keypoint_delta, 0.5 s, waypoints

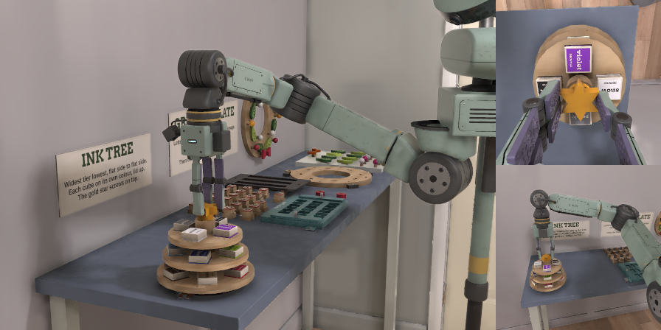R -79 291 1122, 1 100 0, -45 0 -89, 42. Camera 450, 0 19 98, 100 0 0

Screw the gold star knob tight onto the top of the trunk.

R500500502510500517489500483
